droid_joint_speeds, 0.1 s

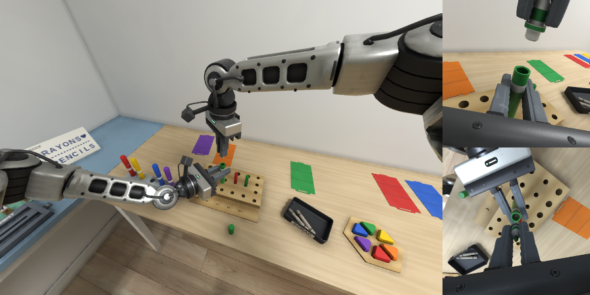R joints 109 4 -108 77 -68 79 -56, 459 32 220, 0 0 -100, 83 55 0, 11. L joints 71 44 -115 112 -59 -35 -51, 466 23 129, 66 -74 -14, -74 -67 1, 17. Torso joints 433. Base. Head 5 40. Camera 124 7 515, 76 6 -64, 8 -100 0

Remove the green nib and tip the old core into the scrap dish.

[0.02, 0.00, 0.02, 0.03, 0.01, 0.01, 0.03, 1.00, 0.00, 0.00, 0.00, 0.01, 0.00, 0.00, 0.00, 1.00, 0.000, 0.000, 0.000, 0.00, 0.00, 0.00]
